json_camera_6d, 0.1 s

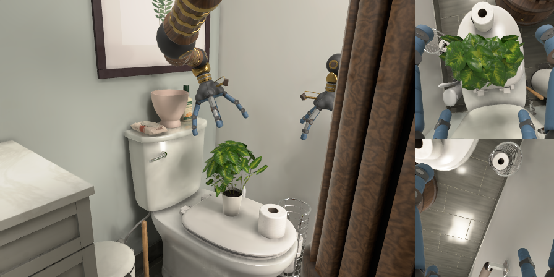R 488 -19 1250, -5 95 32, 92 -8 38, 195, tips 0 -110 179, 145 0 158, 0 109 179, -145 0 158. L 50 -62 1247, 33 94 3, -7 6 -100, 195, tips 0 110 179, 110 0 179, 0 -110 179, -110 0 179. Camera 1167, 2 -95 -31
{"right": {"position": [0.488, -0.019, 1.250], "rotation": [-0.389, -0.309, 0.868, 0.920, -0.080, 0.383], "gripper": 0.195, "thumb": [0.000, -0.110, 0.179], "index": [0.145, 0.000, 0.158], "middle": [0.000, 0.109, 0.179], "ring": [-0.145, 0.000, 0.158]}, "left": {"position": [0.050, -0.062, 1.247], "rotation": [0.943, -0.322, -0.087, -0.071, 0.061, -0.996], "gripper": 0.195, "thumb": [0.000, 0.110, 0.179], "index": [0.110, 0.000, 0.179], "middle": [0.000, -0.110, 0.179], "ring": [-0.110, 0.000, 0.179]}}

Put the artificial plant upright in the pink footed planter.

{"right": {"position": [0.487, 0.001, 1.256], "rotation": [-0.389, -0.310, 0.868, 0.920, -0.081, 0.383], "gripper": 0.195, "thumb": [0.000, -0.110, 0.179], "index": [0.146, 0.000, 0.158], "middle": [0.000, 0.109, 0.179], "ring": [-0.146, 0.000, 0.158]}, "left": {"position": [0.049, -0.042, 1.254], "rotation": [0.943, -0.322, -0.087, -0.071, 0.061, -0.996], "gripper": 0.195, "thumb": [0.000, 0.110, 0.179], "index": [0.110, 0.000, 0.179], "middle": [0.000, -0.110, 0.179], "ring": [-0.110, 0.000, 0.179]}}
